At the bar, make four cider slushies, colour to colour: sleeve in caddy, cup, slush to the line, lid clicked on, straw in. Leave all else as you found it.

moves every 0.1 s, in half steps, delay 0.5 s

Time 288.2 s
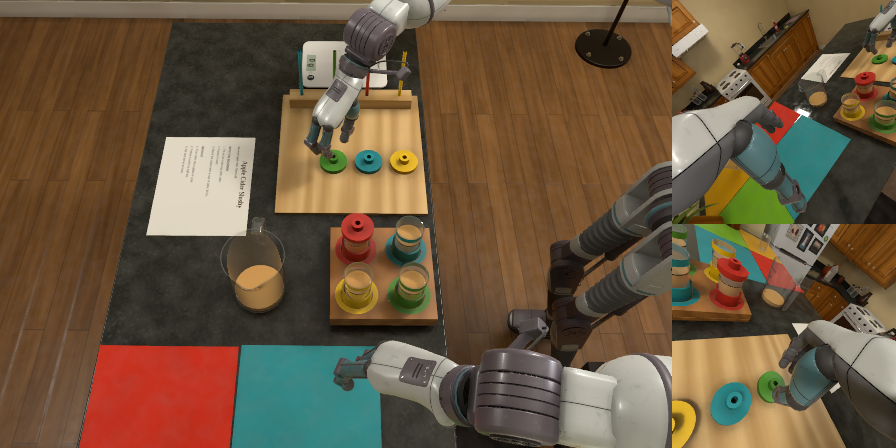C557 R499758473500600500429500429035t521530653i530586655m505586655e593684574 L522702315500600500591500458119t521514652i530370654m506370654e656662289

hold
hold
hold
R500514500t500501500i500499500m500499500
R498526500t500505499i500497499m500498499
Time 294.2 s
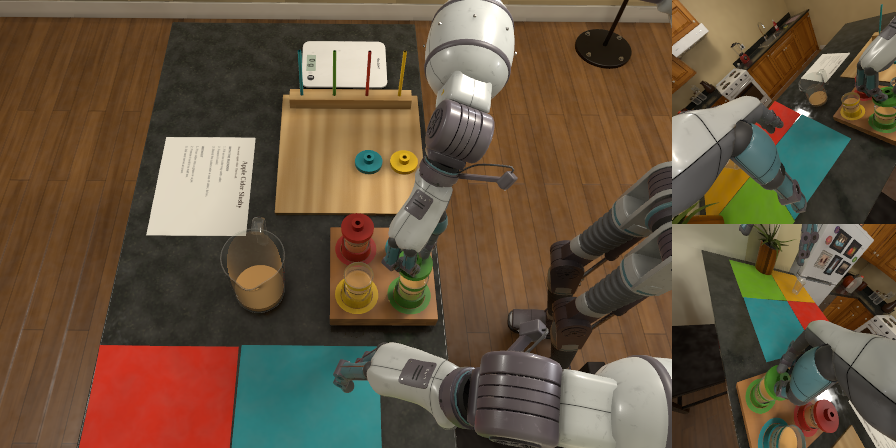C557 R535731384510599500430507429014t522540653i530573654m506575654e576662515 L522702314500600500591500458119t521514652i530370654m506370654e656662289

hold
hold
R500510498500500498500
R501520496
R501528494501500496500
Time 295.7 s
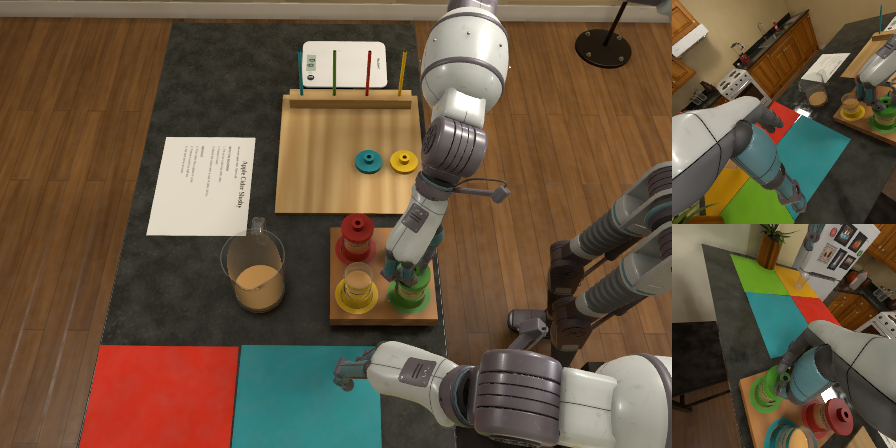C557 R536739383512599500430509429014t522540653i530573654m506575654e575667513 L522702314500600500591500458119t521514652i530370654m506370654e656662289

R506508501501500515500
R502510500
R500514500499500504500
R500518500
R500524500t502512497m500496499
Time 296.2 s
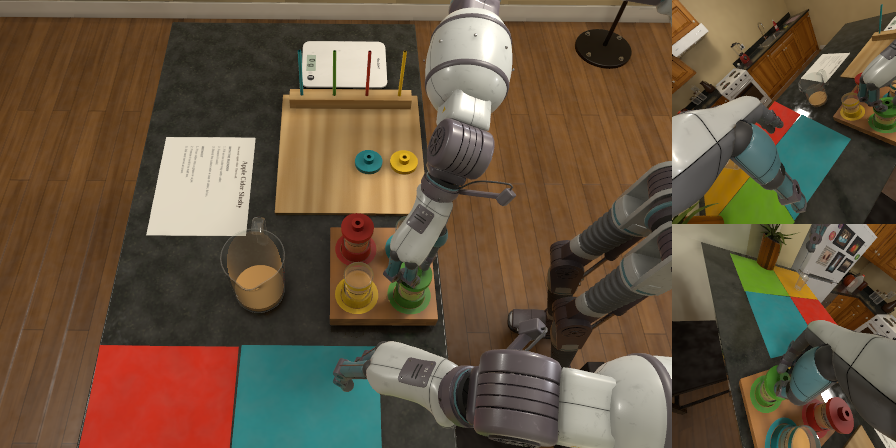C557 R537741383507600500430506429014t522540653i530573654m506575654e575666514 L522702314500600500591500458119t521514652i530370654m506370654e656662289

Rt502513496i500494498m500495498
Rt501514496i500492498
R498512500
R498502500e500492500
Ri499492497
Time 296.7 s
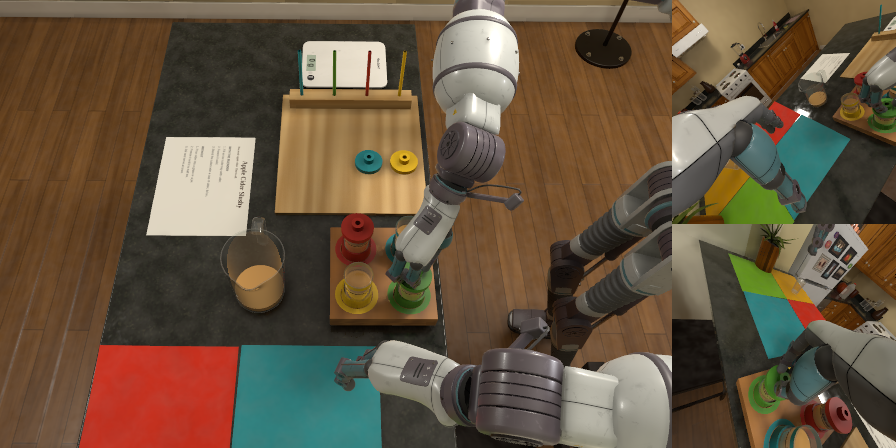C557 R537742383501600500429501429014t521540653i530573654m506575654e575665514 L522702315500600500591500458119t521514652i530370654m506370654e656661289

R500500500
hold
Rt501512497i500493498m501496499
Rt501507498i500496499m501498499
Rt500502500i500499500m500499500
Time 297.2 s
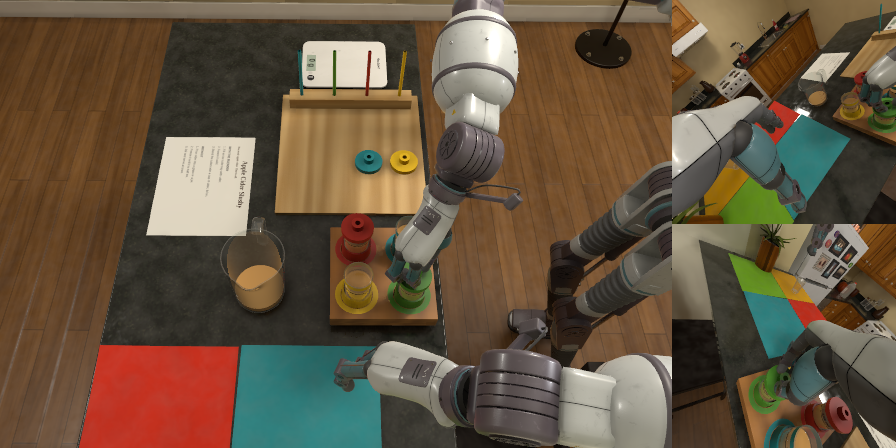C557 R537742383502600500429501429013t521540653i530573654m505574654e575665514 L522703315500600500591500458119t521514652i530370654m506370654e655662289

Rt500499500i499500500m499500500
hold
Ri500501500m500501500
Rt500500499
Rt500498499i500503499m500504499
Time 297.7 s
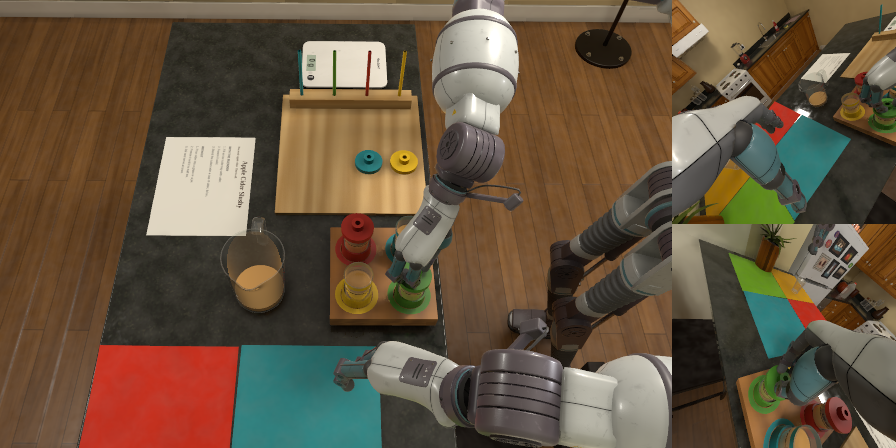C557 R537742383502600501429501429014t521540653i530574654m506575654e575665514 L522702314500600500591500458119t521514652i530370654m506370654e656662289

Rt500493500i500509500m500507500
hold
Rt500497500m501504500
hold
hold
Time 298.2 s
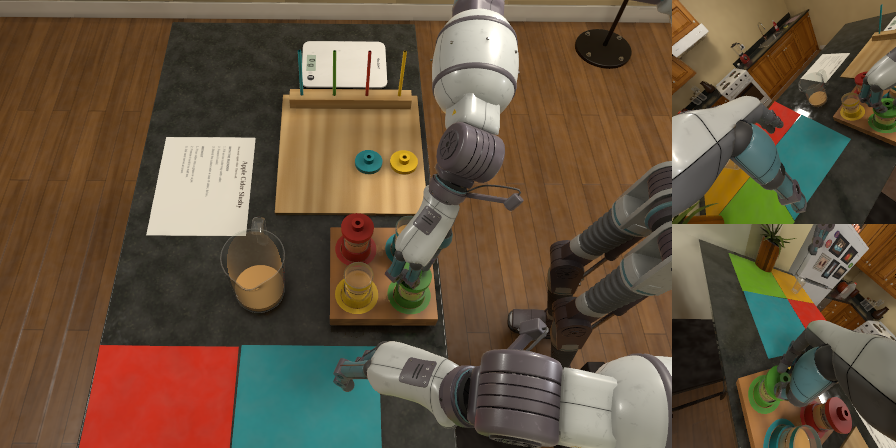C557 R537742383502600501429501429017t521538653i530575655m505576655e575665514 L522702314500600500591500458119t521514652i530370654m506370654e656662289

R500498500
R499478504
R497460514t500497500i500503500m500503500
R489460547
R483480582e509484576
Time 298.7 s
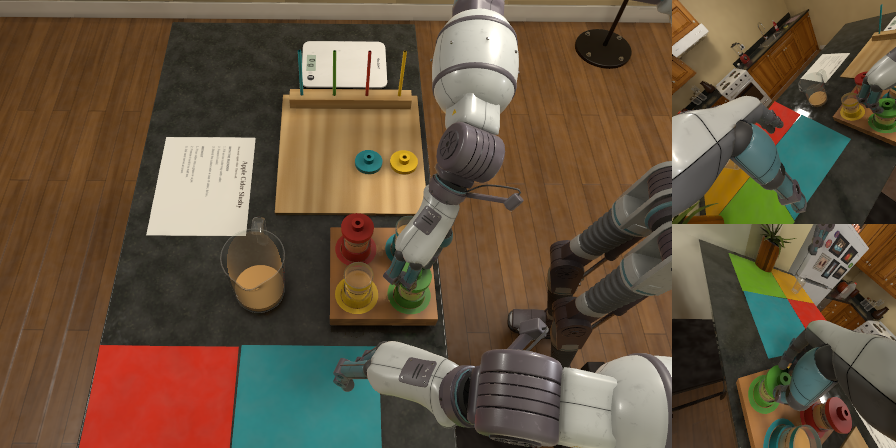C557 R537741383502600501429502429030t521532653i530583655m506583654e575665514 L522702314500600500591500458119t521514652i530370654m506370654e656662289

R477500608500500500500e513494595
R476512614e516504600
R477520612e519514599
R477524610500500500500e521516595
R477522608e526514594
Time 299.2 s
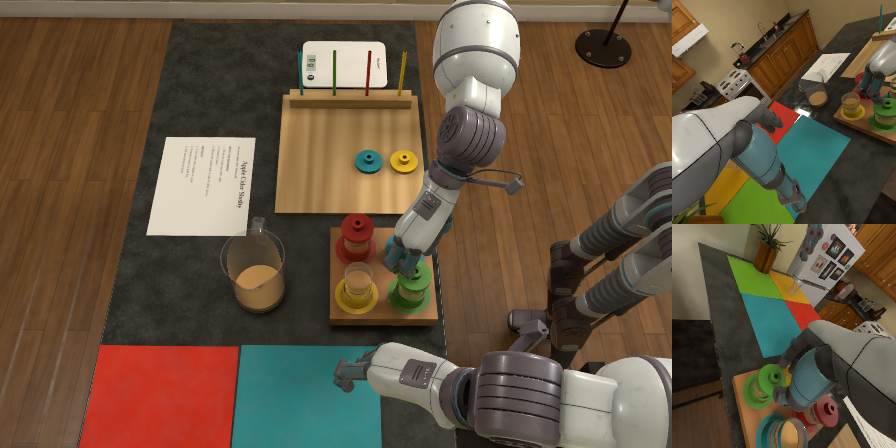C557 R536735389501600501429501429035t521530653i530586655m506586654e576662518 L522702314500600500591500458119t521514652i530370654m506370654e656662289

R477520610e529512591
R477520610e531514587
R477520612e534514584
R477520612500500500500e539514583
R477520610e539516579
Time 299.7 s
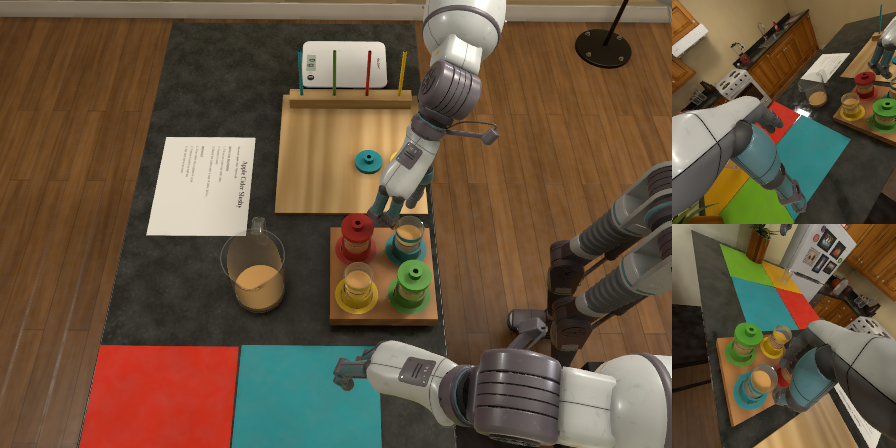C557 R530739418500600500429500429036t521530653i530586655m506586654e581663543 L522702315500600500591500458119t521514652i530370654m506370654e656662289

R477520608e540516575
R476522607500500500500e542518569
R477534601e539522562
R482546588e534528551
R489556557e518530529
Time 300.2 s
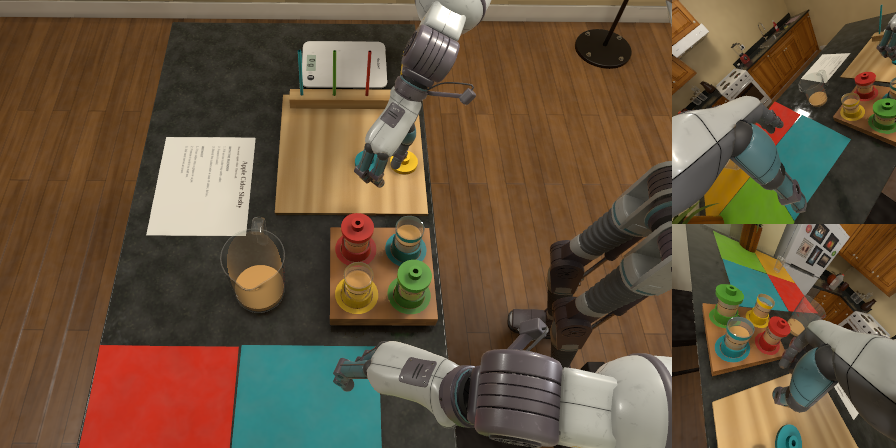C557 R525744446500600500429500429036t521530653i530586655m506586654e589666565 L522702315500600500591500458119t521514652i530370654m506370654e656662289

R494550525
R497530503
hold
hold
R500500500
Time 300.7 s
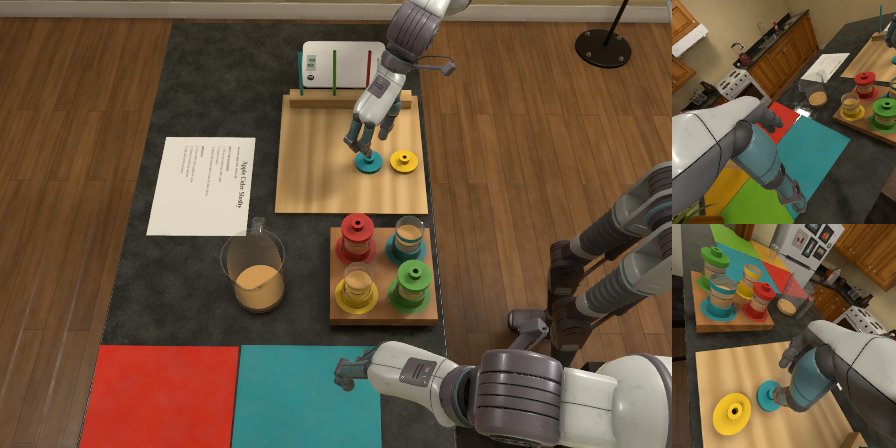C557 R520753471500600500429500429036t521530653i530586655m506586654e599672582 L522702315500600500591500458119t521514652i530370654m506370654e656662289

R500504502t500501500i500498500m500499500
R498514500t501500500i500499500m500501500
R498526498t501504500i500497500m500499500
R498538498t500500501i500499500
R500542498m500500501
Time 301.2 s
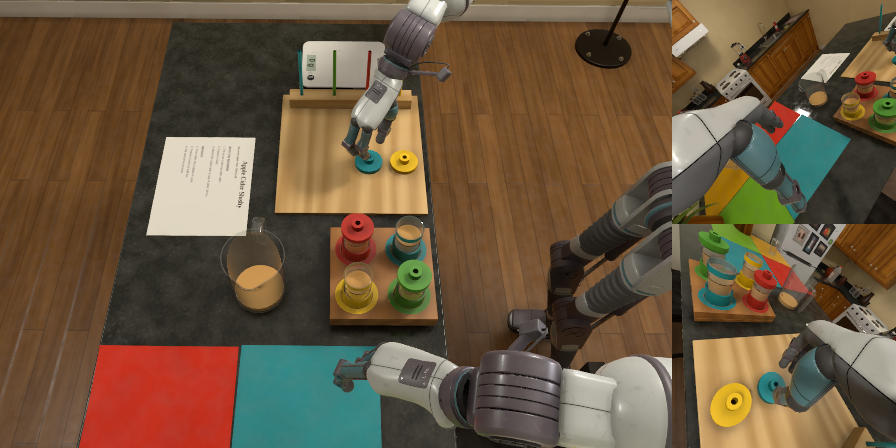C557 R519758472500600500429500429036t521530653i530586655m506586654e600676584 L522702314500600500591500458119t521514652i530370654m506370654e656662289

R500538500t500504499i500496499m500498500e497516495
R500530500t500502500i500499500m500499500e497510497
R500516502t500503500i500499500e498504498
R502510500t500506499i500497499m500498499
Rt501509498i500494499m500497499
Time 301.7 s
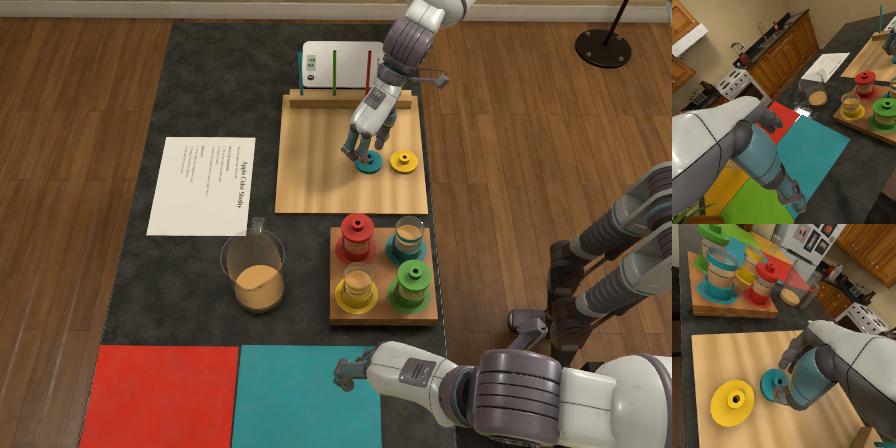C557 R519764472500600500429500429033t521531653i530584655m506585654e599678583 L522702314500600500591500458119t521514652i530370654m506370654e656662289

Rt501512497i500492498m500496499
R498506500m500496500
Rt501507498i500495499m500497499
Rt501506499
Rt501506499i500495499m500498500
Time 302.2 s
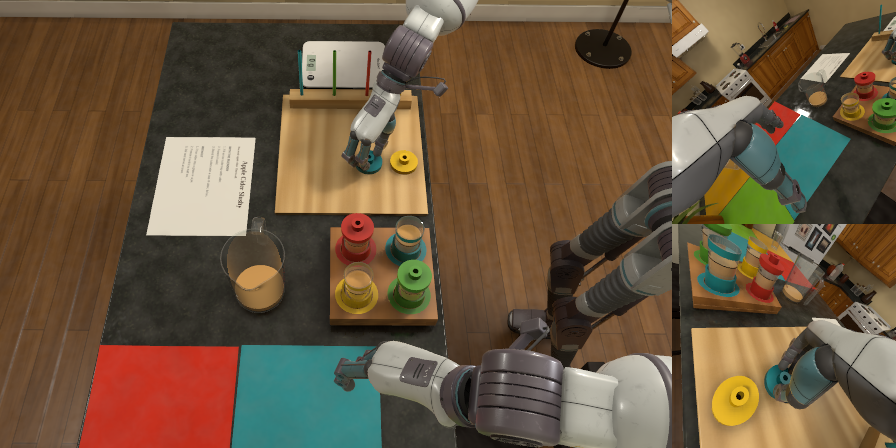C557 R519768472500600500429500429026t521535653i530581654m506584654e599681582 L522702314500600500591500458119t521514652i530370654m506370654e656661289

Rt501507499i500495499
Ri500494499m500498500
Rt501508498m500497499
Ri500493498
R500502500
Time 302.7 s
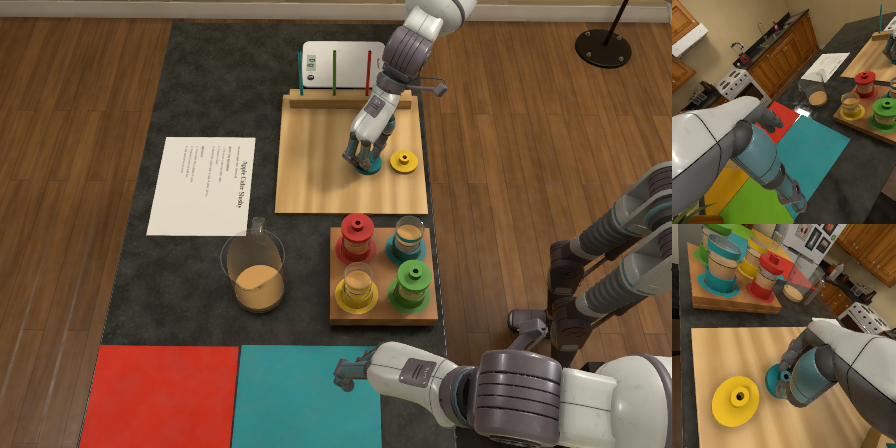C557 R519768472500600500429500429015t521542651i530577653m506579653e599681582 L522702314500600500591500458119t521514652i530370654m506370654e655662289

R500484498
R503460488
R508438463t501507499i499495499m500498500
R519432433501500496500t501504499i500496499e477460466
R526438412t501505499e468460450
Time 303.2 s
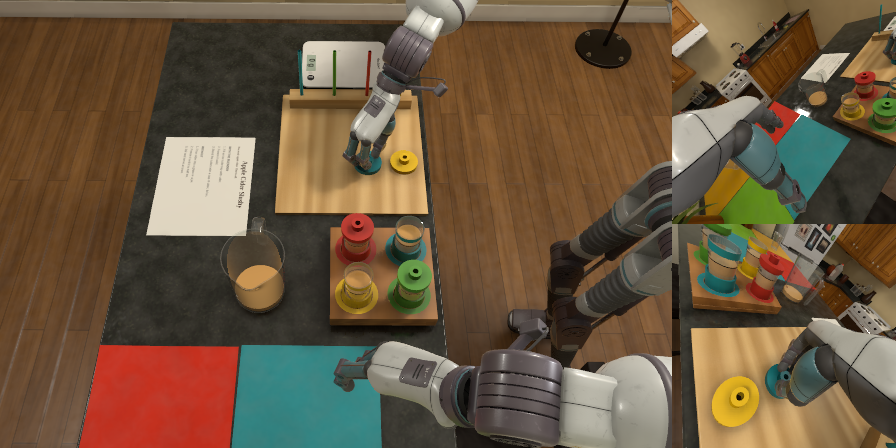C557 R519768472500600500429500429014t521542652i530576654m506578653e599681582 L522702314500600500591500458119t521514652i530370654m506370654e656662289

R524442403501500494500i500495499e464462441
R524444403t501506498e467466437
R524446403499500494500t502507498i499495499m500497499e466466435
R526446405t502506499e468466433
R526446405499500496500t502507498e469468429
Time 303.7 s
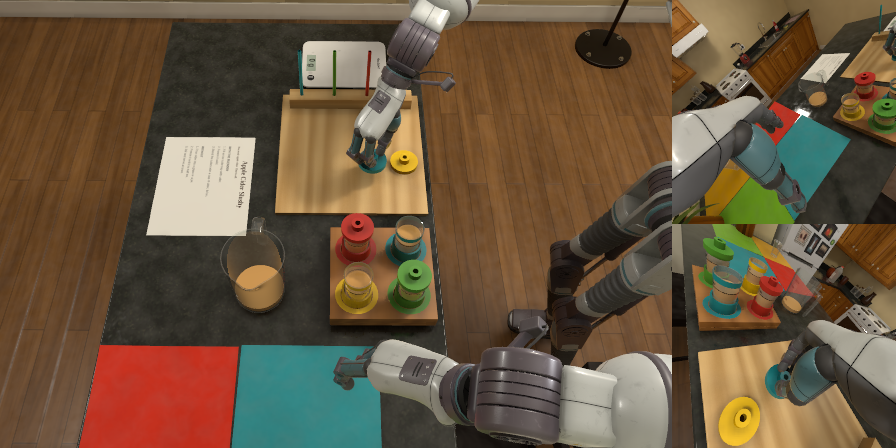C557 R522756463501600500429501429015t521542652i530576654m506578654e597676579 L522702315500600500591500458119t521514652i530370654m506370654e656662289

R526444403499498496500t501506499e473468428
R526446403499498494500t501507498e474468424
R526448403
R523454409501500496500
R518476432
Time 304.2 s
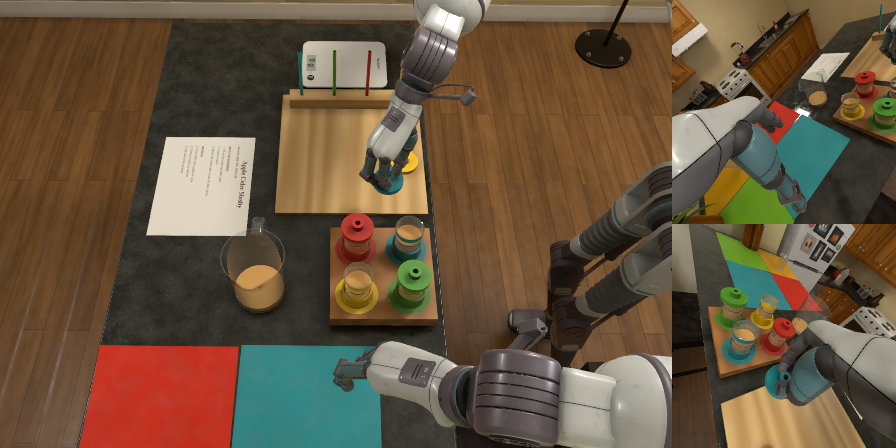C557 R528742438506600500429504429015t522542652i529576654m506577654e588667563 L522702315500600500591500458119t521514652i530370654m506370654e655661289

R512504458498500498500
R506522485t501508498i500494498
R501518496t500507498
R500510502
R500510500i500495499
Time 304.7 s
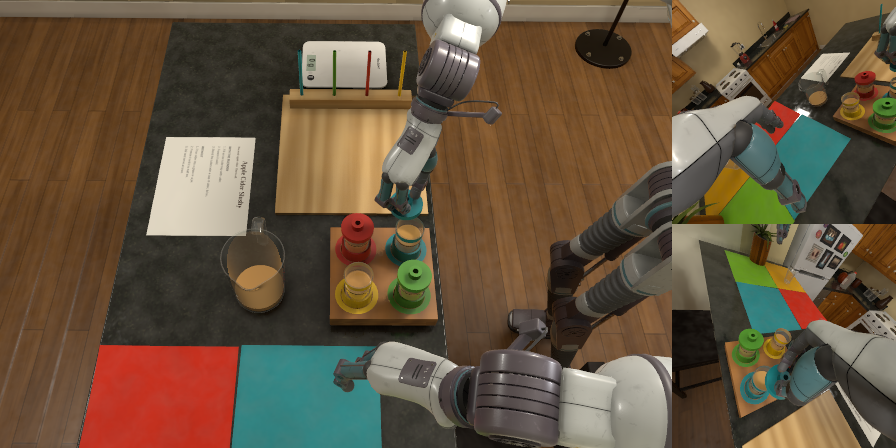C557 R534729414510600500430507429015t522542652i529576654m506577654e582659545 L522702314500600500591500458119t521514652i530370654m506370654e655662289

Re501494496
R500506498
hold
hold
hold
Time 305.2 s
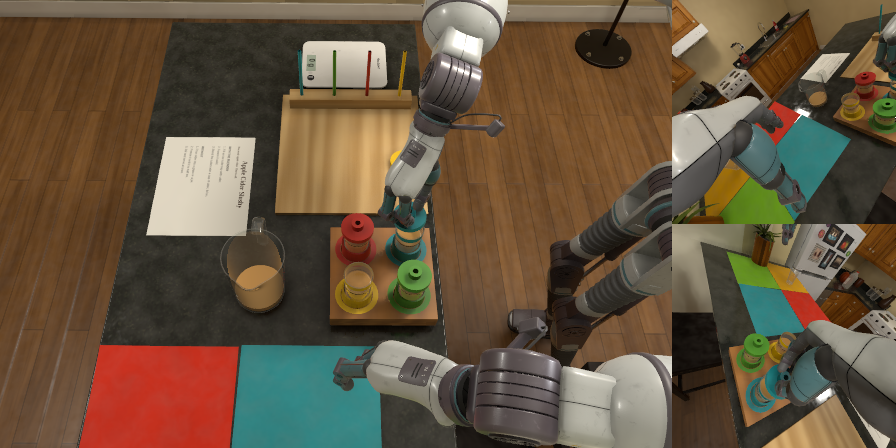C557 R535732411510599500430507429014t521542652i530576654m506577654e580661540 L522702315500600500591500458119t521514652i530370654m506370654e656662289

hold
hold
hold
hold
R500498500
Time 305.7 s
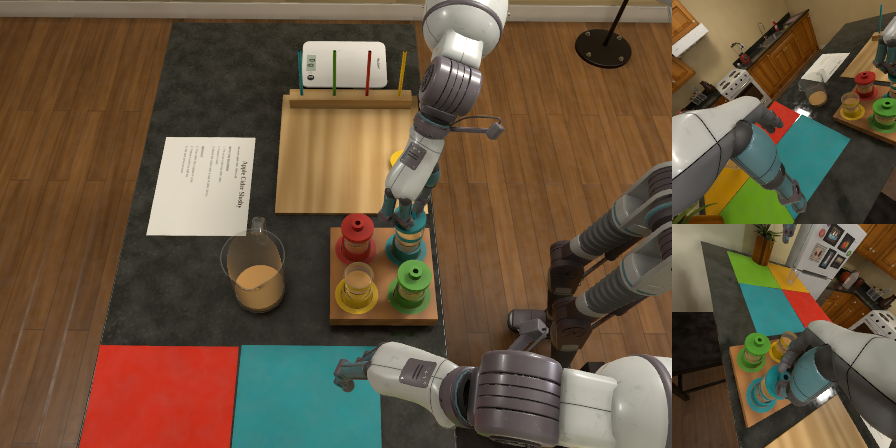C557 R535733411510599500430507429014t521542652i530576654m506577654e580660540 L522702314500600500591500458119t521514652i530370654m506370654e656662289

hold
hold
hold
R500510500
R502520500498502498500
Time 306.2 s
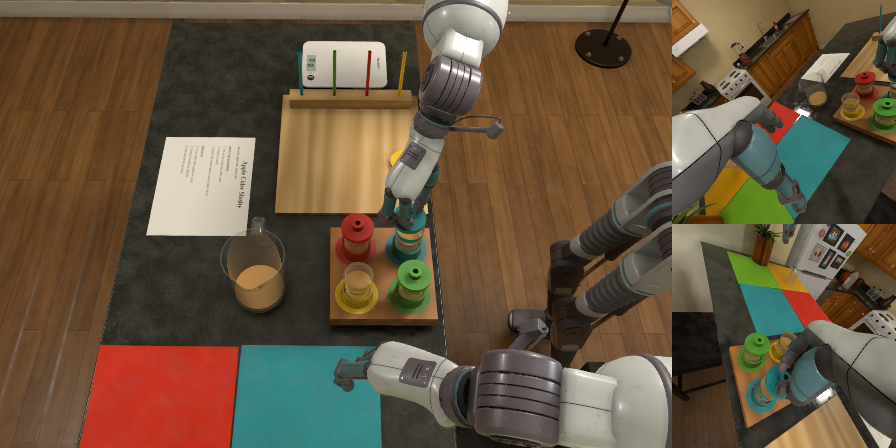C557 R535733411510599500430507429014t521542652i530576654m506577654e580660540 L522702314500600500591500458119t521514652i530370654m506370654e656662289

R502528498
R502526500497500497500
R500520500t502507498
R500514500
R502508498
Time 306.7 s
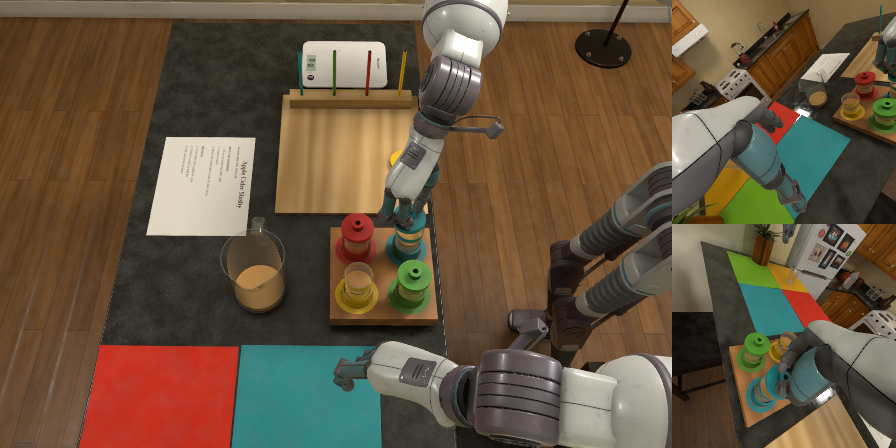C557 R535734411510599500430507429014t521542652i530576654m506577654e580660540 L522702314500600500591500458119t521514652i530370654m506370654e656662289

R504504499
R504502501
R504502501
R506504501501500506500
R506506501500500510500
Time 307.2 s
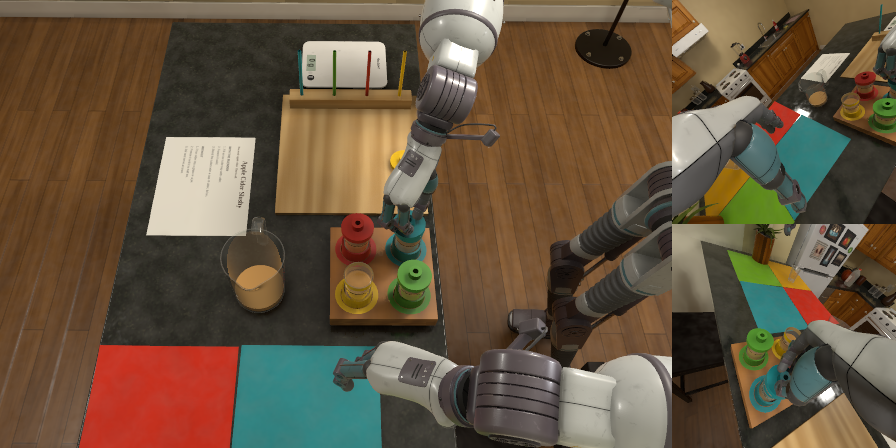C557 R535739410512599498430507429014t522542652i530576654m506577654e579664540 L522702315500600500591500458119t521514652i530370654m506370654e656662289

R506506501499500514500
R504508501499500512500
R502510498500500508500e500494498
R500514498501500504500
R500518500t501508498i500494498
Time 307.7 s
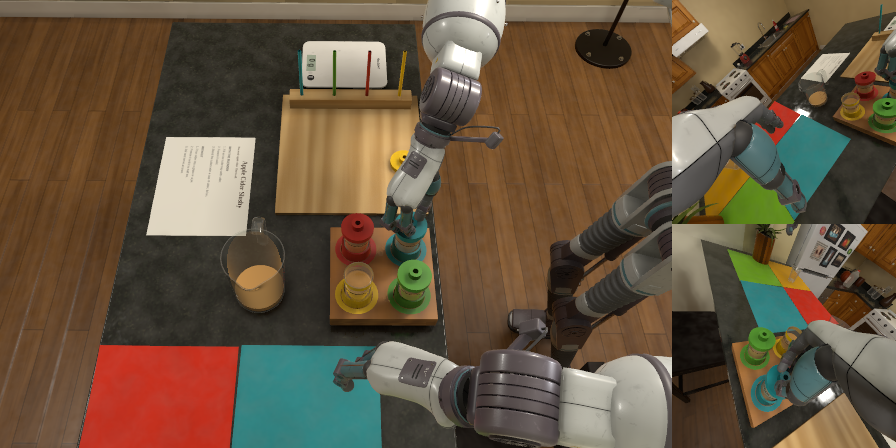C557 R537740410509600498430505429014t522542652i530576654m506577654e580665541 L522702314500600500591500458119t521514652i530370654m506370654e656662289

R500522502t501509498i500493498m500497499
R500522502t501511497
R498520502i500492498m500496499
R498510502
R500500500
